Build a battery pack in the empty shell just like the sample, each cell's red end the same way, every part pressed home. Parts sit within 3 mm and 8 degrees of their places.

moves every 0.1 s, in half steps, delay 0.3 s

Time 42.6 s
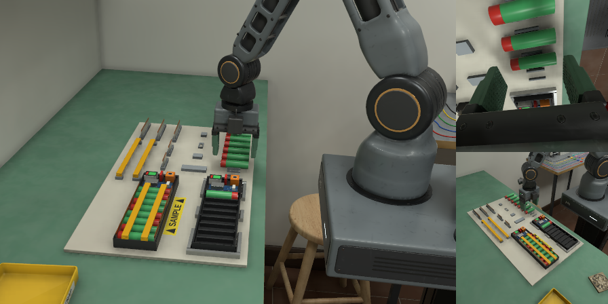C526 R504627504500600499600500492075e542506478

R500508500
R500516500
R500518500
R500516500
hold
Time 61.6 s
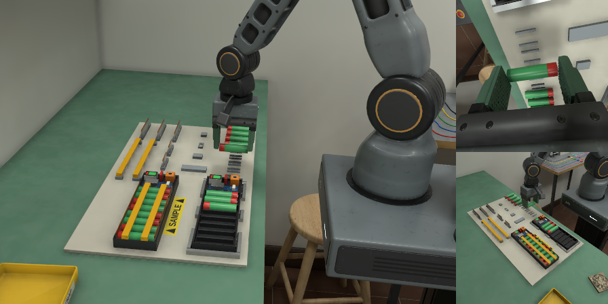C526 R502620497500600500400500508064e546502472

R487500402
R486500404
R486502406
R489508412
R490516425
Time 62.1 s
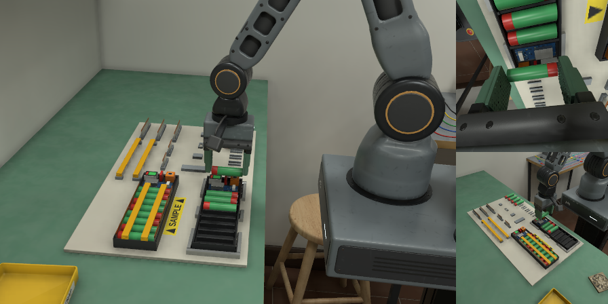C526 R498619467500600500400500508064e546500458

R493522452
R496524479
R497516493
R498506498
hold
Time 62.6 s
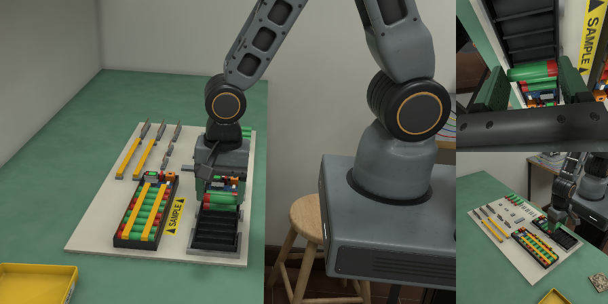C526 R496623448500600500400500508064e541502451

hold
R500506500
R500512500500500502500
R500514500
R500512500
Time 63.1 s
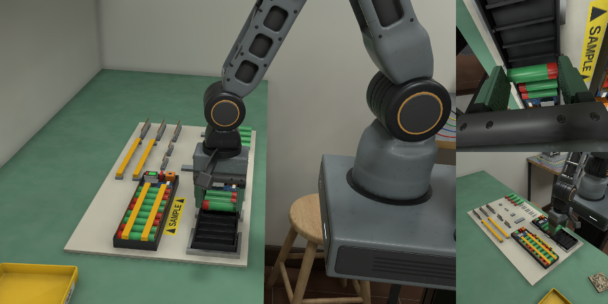C526 R496625448500600499400500508064e540502451

R500512500
R498510500
R500506500
hold
R500502500
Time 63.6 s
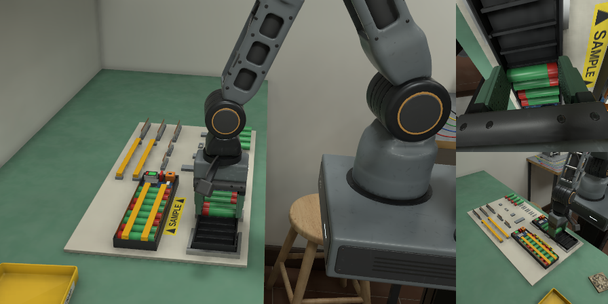C526 R496629448499600499400499508064e537504451

hold
hold
R500500500500500500510
R500500500500500500506
hold
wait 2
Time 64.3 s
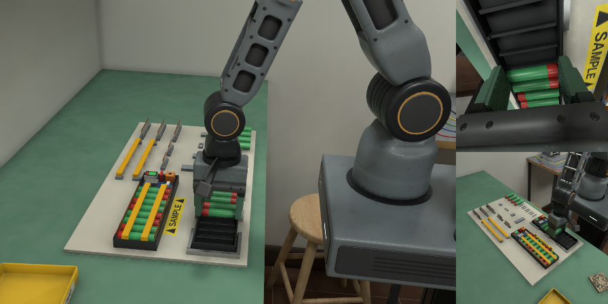C526 R496629448499600499400499508064e536505451

hold
R502490502
R501474506
R502466529500500500505
R508468563
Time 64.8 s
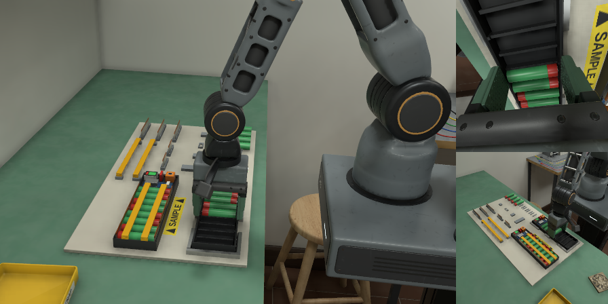C526 R496628448499600499400499508070e537504451

R511480588
R513492598
R512500602
R512500604
R514500607
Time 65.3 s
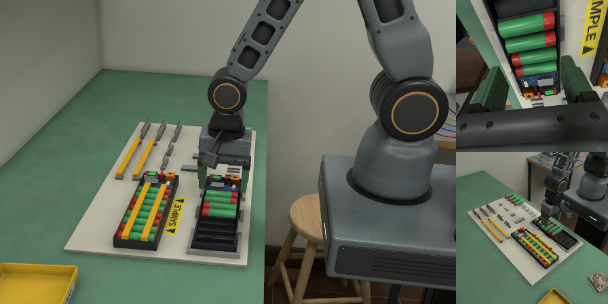C526 R498622463499600499400499508073e543501457

R514500607
R514502607
R512502606
R512502604
R512500606
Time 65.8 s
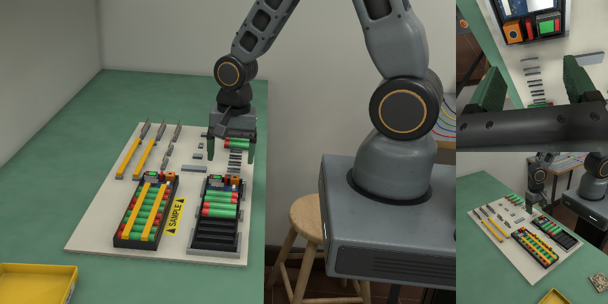C526 R502622492499600499400499508075e545502469

R512504602
R512510594
R508518573
R504526542
R501524516
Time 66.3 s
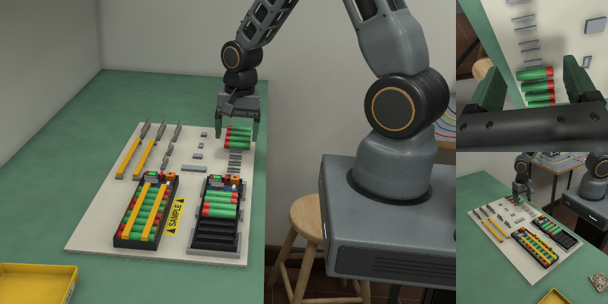C526 R505622521499600499400499508075e545506483

hold
hold
hold
R500508500
R500516500
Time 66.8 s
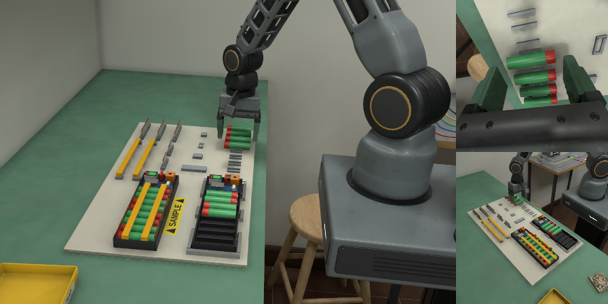C526 R506627529499600499400499508075e543511490

R500518500
R500514500502500500500
R500508500
hold
hold
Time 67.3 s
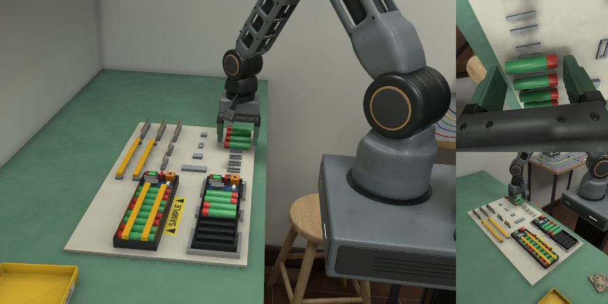C526 R506630529499600500400499508075e542512492

R500500500500500500460
R500500500500500500460
R500500500500500500460
R500500500500500500460
R500500500500500500460
R500500500500500500490
R500500500500500500490
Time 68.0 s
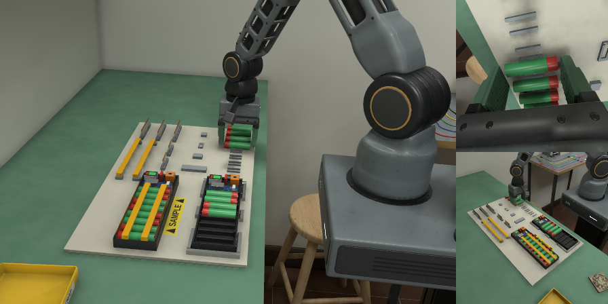C526 R506631529499600500400499508065e541513492

R500500500500500500490
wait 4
R500480500500502500500
R499460494500510500500
R496450467500536500500
R492452439500562500500
R491470423500574500500
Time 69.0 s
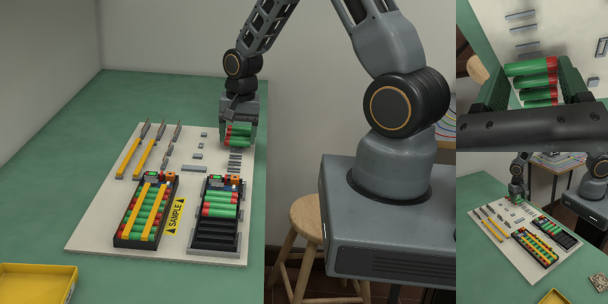C526 R506628529499600501400499510064e542512491

R490490418498578500500
R489498420498582500500
R490500425500582500500
R492500427500580502500
R492500429500580502500
